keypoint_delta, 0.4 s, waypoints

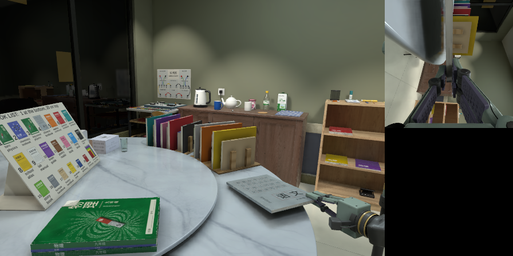R 382 366 689, -36 7 93, -4 -100 6, 9. Base. Camera 379, 0 21 98, 100 -1 0

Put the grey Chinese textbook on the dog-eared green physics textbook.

R442463531444491471445507469 B500500500
